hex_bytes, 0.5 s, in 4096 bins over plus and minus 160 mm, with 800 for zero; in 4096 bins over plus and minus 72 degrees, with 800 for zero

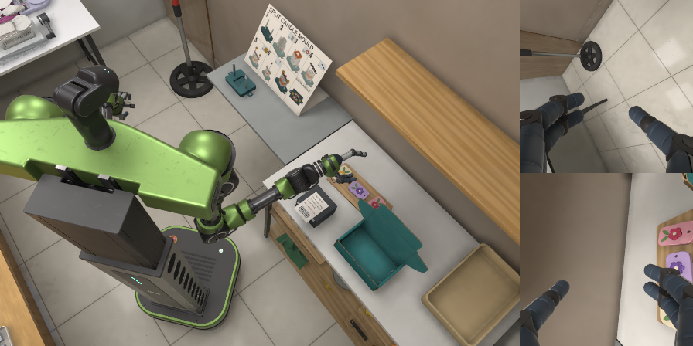R 368 1262 655, 92 37 17, -26 86 -45, 88, tips 0 -53 145, 12 52 147, -12 52 147. L -608 1465 1074, 7 80 60, -9 60 -79, 53, tips 0 36 145, 12 -34 147, -12 -34 147. Base. Camera 2271, 1 90 44, 100 -1 0

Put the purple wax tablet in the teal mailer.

7519F6AE65A05EC6B24CD8008008008008008008008008008057FF7FF800800800947800800800800800800800800800800800800
